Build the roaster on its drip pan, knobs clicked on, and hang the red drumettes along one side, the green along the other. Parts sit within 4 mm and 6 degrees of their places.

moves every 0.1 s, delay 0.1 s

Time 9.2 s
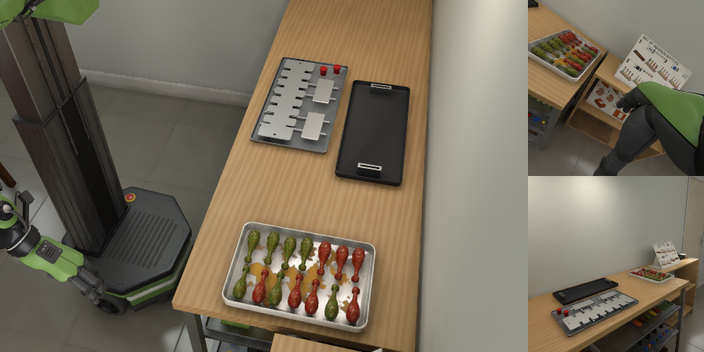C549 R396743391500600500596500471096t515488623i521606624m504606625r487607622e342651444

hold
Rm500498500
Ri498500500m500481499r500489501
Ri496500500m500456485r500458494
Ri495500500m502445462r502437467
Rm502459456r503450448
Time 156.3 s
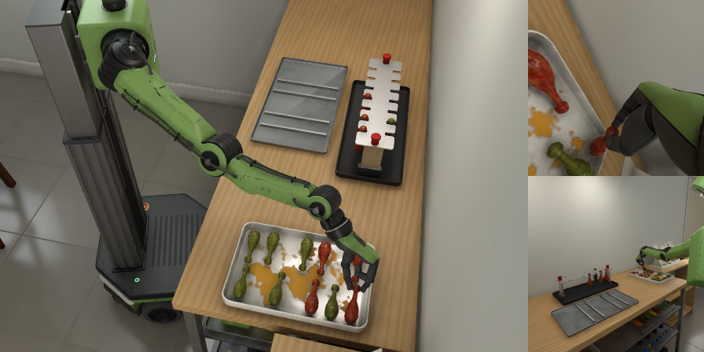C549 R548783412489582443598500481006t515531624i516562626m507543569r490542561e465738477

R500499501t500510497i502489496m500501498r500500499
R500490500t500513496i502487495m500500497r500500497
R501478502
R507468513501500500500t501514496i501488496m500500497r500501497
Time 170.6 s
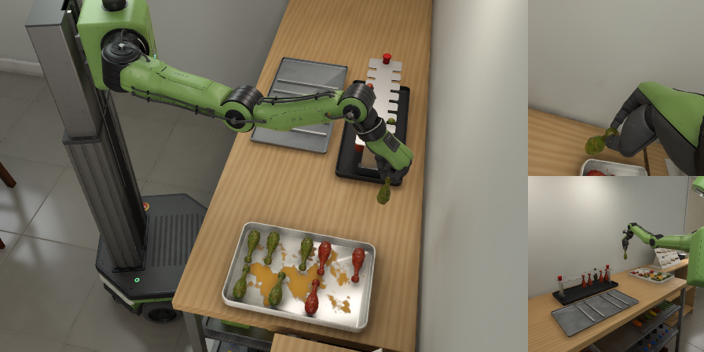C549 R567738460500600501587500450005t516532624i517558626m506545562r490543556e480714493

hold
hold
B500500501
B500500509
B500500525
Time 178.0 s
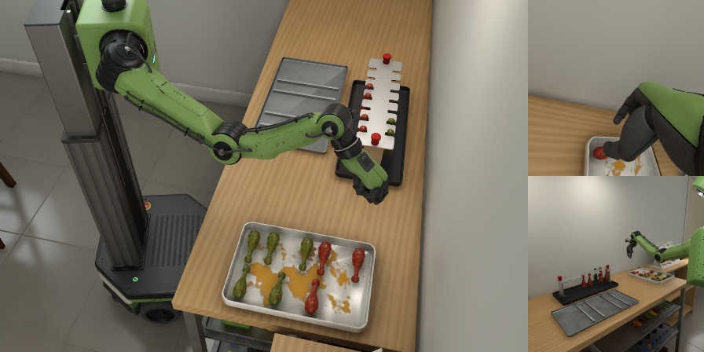C549 R556756457501600496579497438019t516523624i516571625m506543574r490540566e471739488

R499528473488488505500t499500500i500501500
R497534467485485507500t501507499i501493499m500500499r500500499
R495536464483483508500t500501500i500498500m500501500r500499500
R493534465483484507500t501508498i501491498m500500499r500500499
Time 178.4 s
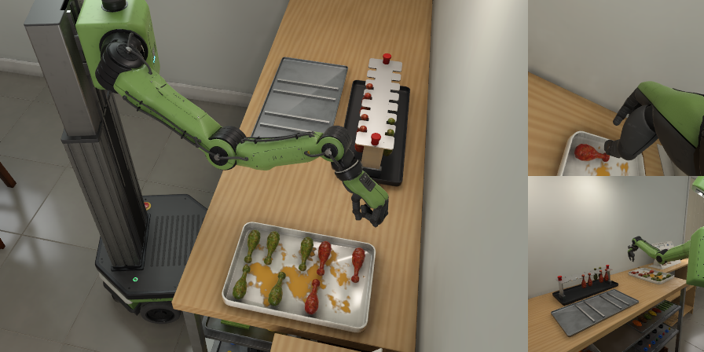C549 R555769443495597477589494455011t515528624i516566625m507543574r490540565e467742485

R493529469485486506500t500498500i500501500m500500501r500500501
R493522476488489506500t500497501i500503501
R495515484492492504500
R497508492496496502500
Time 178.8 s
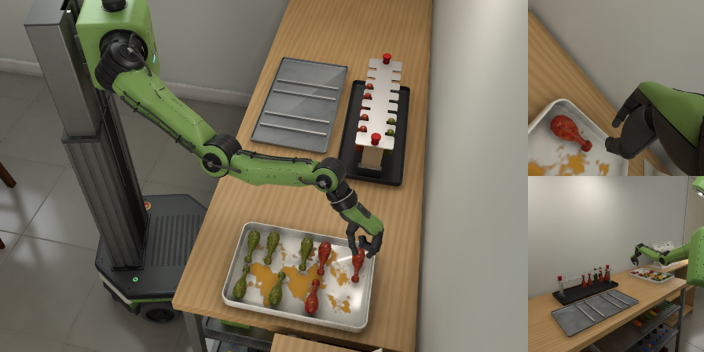C549 R553779431492591458596496473011t515529624i516565625m507543574r490540566e465744482

Ri499500500
hold
hold
R498510498500501500500
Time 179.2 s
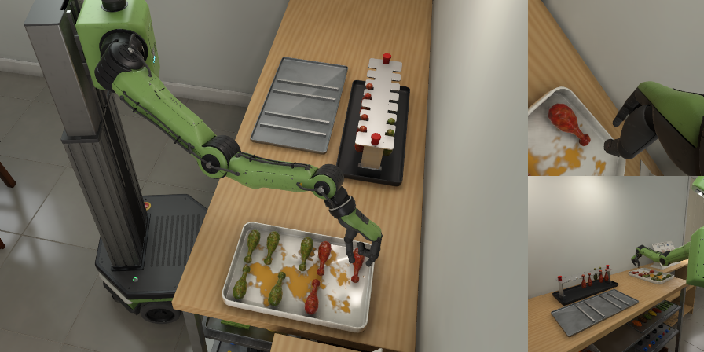C549 R552781429492589455597497476014t515526624i515567625m507543575r490540566e464744482

R497522497501501500500
R496531497502501501500
R496534498
R497529499501500500500
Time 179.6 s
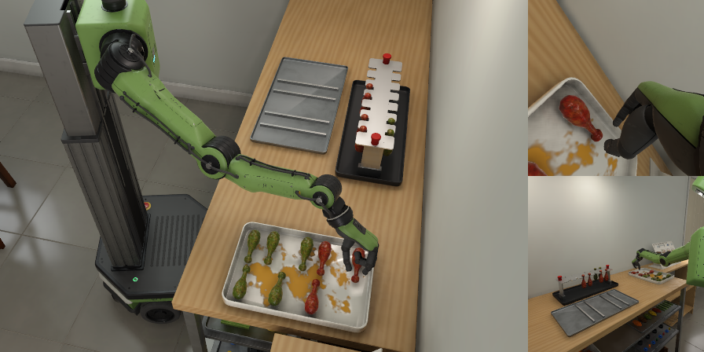C549 R550793428491590457597498475014t515526624i515567625m507543575r490540566e464746482

R499520500501500499500
R500509500
hold
R500500501
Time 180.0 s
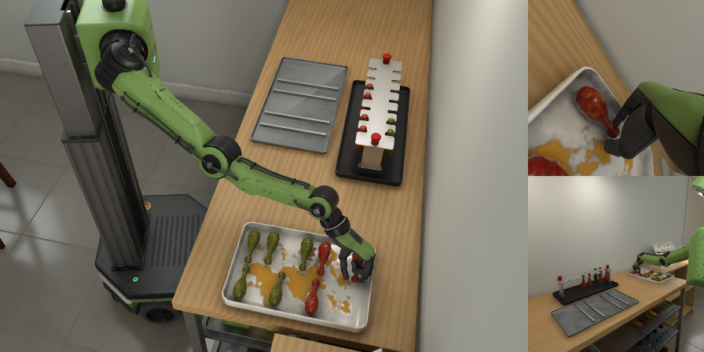C549 R550798428491590457597497475014t515526624i515567625m507543575r490540566e464746483

Rt500505500i501495500
hold
Rt500505500i501494500
hold
Rt500504499i500495499m500500498r500500499
Rm500500497r500500497
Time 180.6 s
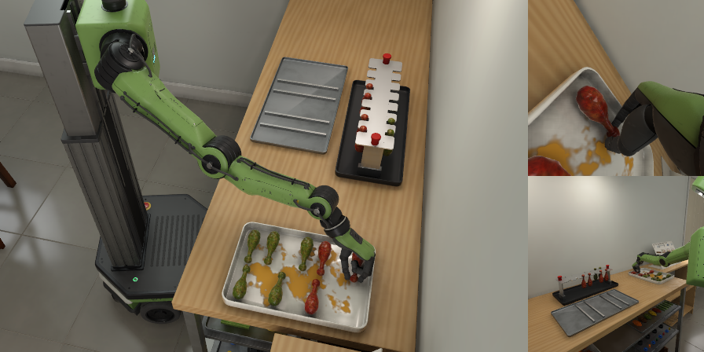C549 R550798428491590457597497475007t515530625i515562626m507543574r490540566e464746483

Rt500507498i500494498m500500497
Rm500500497r500500497
R500498500m500500497r500501497
R501490501500500501500t501506499m500500497
R502480503500500502500
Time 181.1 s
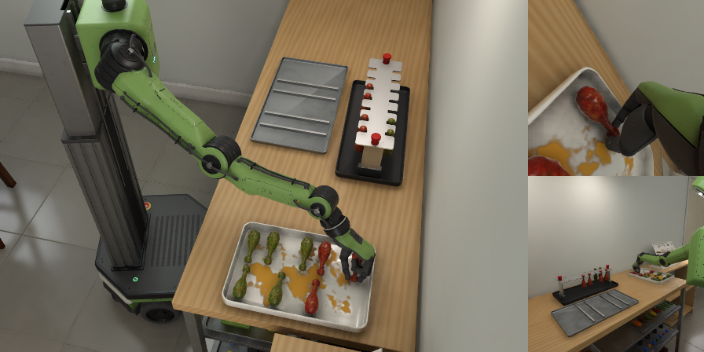C549 R550798428491590457597497475007t515531624i515562626m507544570r490541562e464746483

R502474506500500502500
R502474509
R502475513
R503478517501500500500
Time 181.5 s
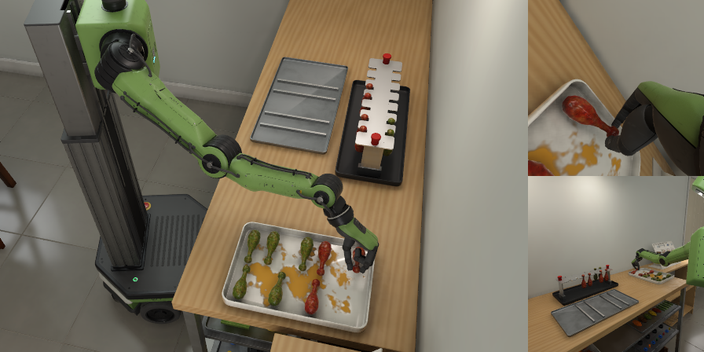C549 R551789430489590457597500475006t515531625i515561626m507544569r490541561e464745483

R504482519502500500500
R505486518502500499500
R503491511
R501497504501500500500
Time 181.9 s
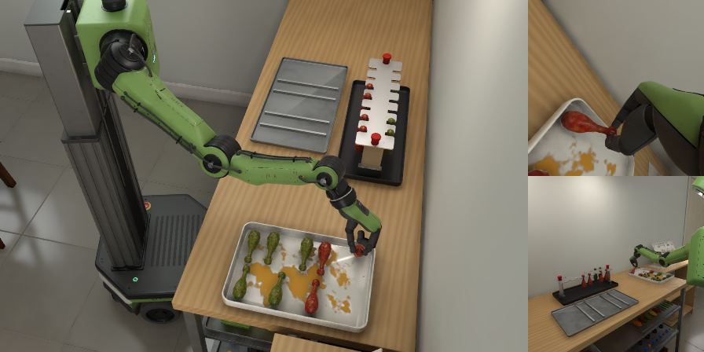C549 R552781438490591459597499475006t515531625i515561625m507544569r490541561e465747484

hold
hold
Rt500508498i501492498
R500498500t501516495i503484495
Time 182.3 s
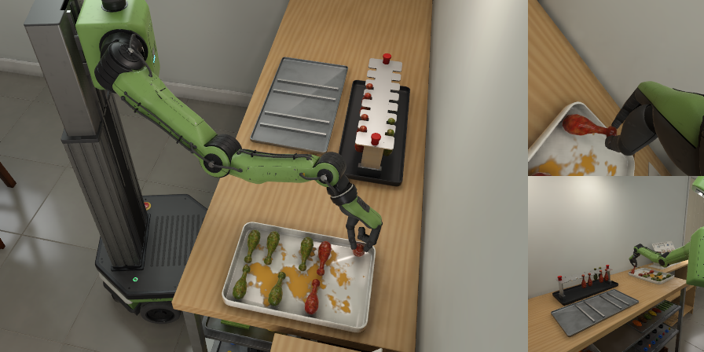C549 R553780439490591460597500475006t515532625i515561625m507544569r490541561e465746484

R500489500t502526490i504475490m500500498r500500498
R501478502500499500500t503529488i505473488m500500497r500501497
R506468513499496501500i502473487
R511463526499492501500t507527489i500473487m500500497r500501497
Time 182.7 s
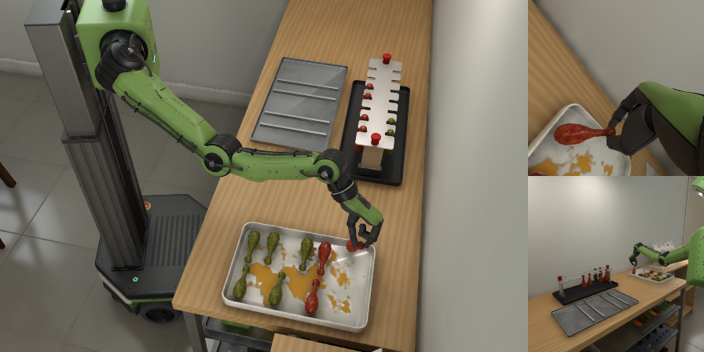C549 R553776439490591460597500476003t512534624i521559626m507544567r490542559e466745484

R517466541499488501500t509527489m500501498
R520471551499485502500m500501498r500501498
R521474556499484502500
R520474556499483501500
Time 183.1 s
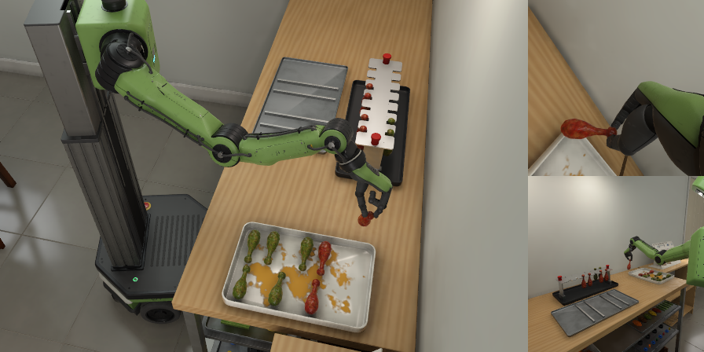C549 R559762454495590457600501492004t515533624i516559625m507544564r490543556e471741491

R518473557498483500500
R516473558498483500500
R515474559498483500500
R513473559498483499500
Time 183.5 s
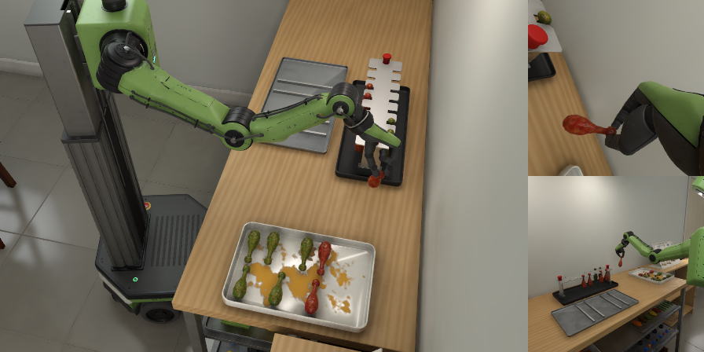C549 R568749482507589455598502520004t516533624i516559625m507545563r490543556e478737506

R511473559498484499500
R509475560498483498500
R507480562497483498500
R504488563497482498500
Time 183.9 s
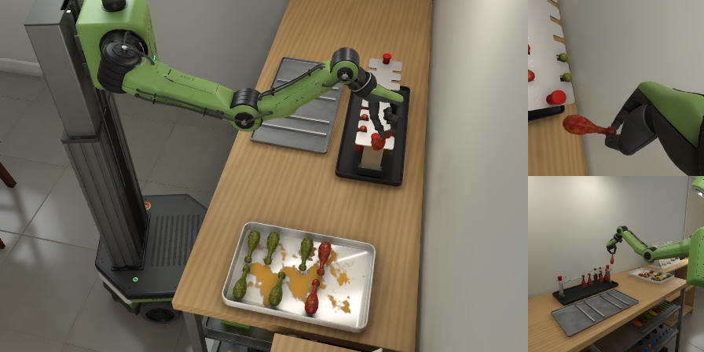C549 R573739504519587455591502541004t516533624i516559625m507545563r490543556e481733515

R502494565496482497500
R500499566496482496500
R498500566496482495500
R495500565496482495500
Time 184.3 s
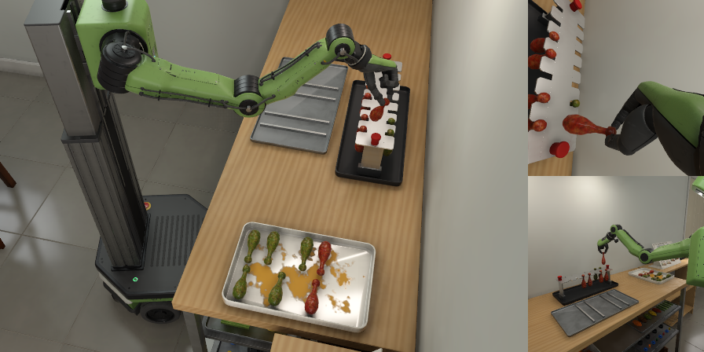C549 R574736534537583458575501567004t516533624i516559625m507545563r490543556e481735533

R492500561497483495500
R491500555497484495500
R491501544497487496500t503529488i505474488m500500499
R493500531498491497500
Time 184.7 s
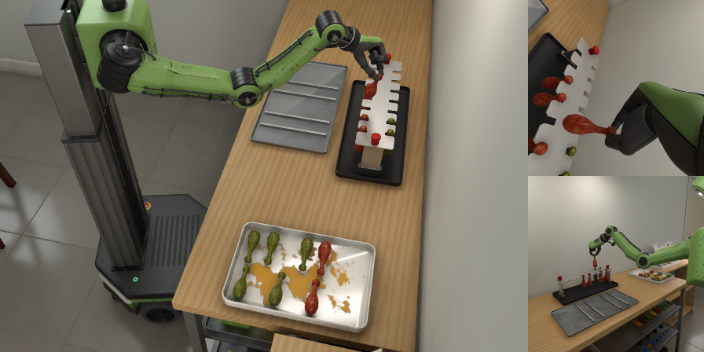C549 R572735557551578464558500581004t516533624i516559625m507545563r490543556e478738543

R496501516500495498500
hold
R499500501
hold
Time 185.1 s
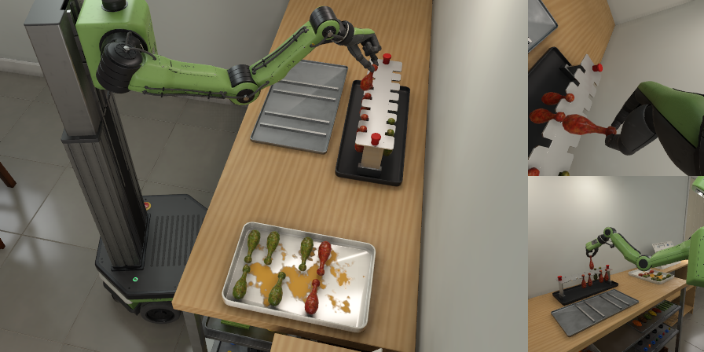C549 R571736565557576467551499586004t516533624i516559625m507545563r490543556e476740548

hold
hold
B500500505
R500500499500500500500 B500500519
R500499501 B500500538
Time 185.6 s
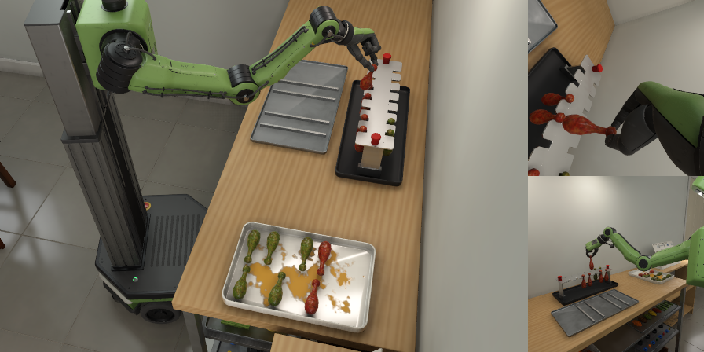C549 R570736567557576468550499587004t516533624i516559625m507545563r490543556e477740550

B500500550
R501500503 B500500550
B500500539
B500500520
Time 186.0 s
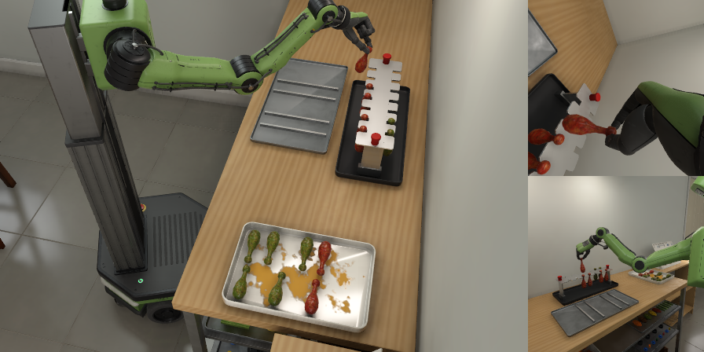C549 R569736591560576475539499592004t516533624i516559625m507545563r490543556e478740560

R499499497
R499499497
hold
hold
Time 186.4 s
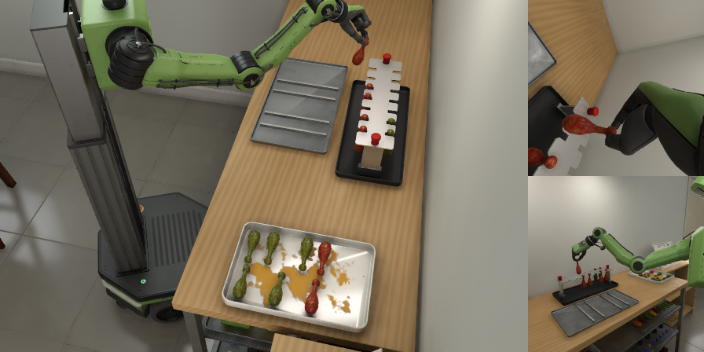C549 R568735596561576477536499593004t516533624i516559625m507545563r490543556e478740564

hold
R500511500
R501524500500499499500t502528488
R501538500
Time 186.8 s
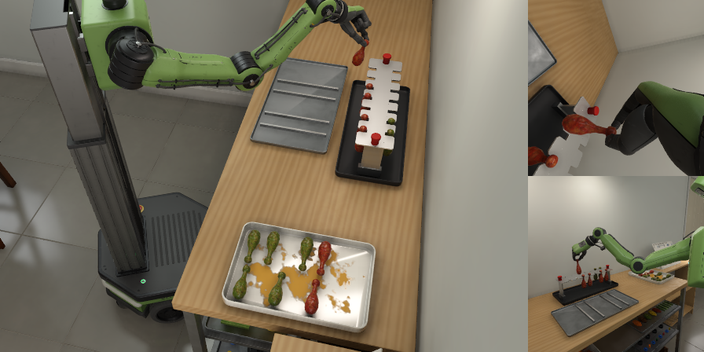C549 R568739596561576477536499593004t516533624i516559625m507545563r490543556e477743563

R500545500499499499500
R501547500
R505541499500501499500
R511532497500502499500
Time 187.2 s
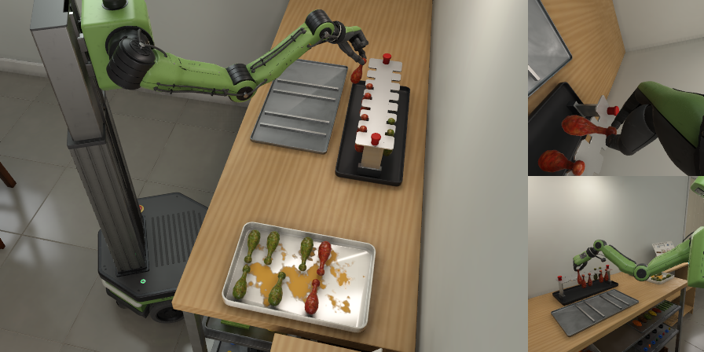C549 R569757596562575477535500594004t515533624i516559625m507545563r490543556e472752562

R516522496500503500500
R517512496500503500500
R514506497t502522492i504480492
R508501498500501500500t500508498i501493498
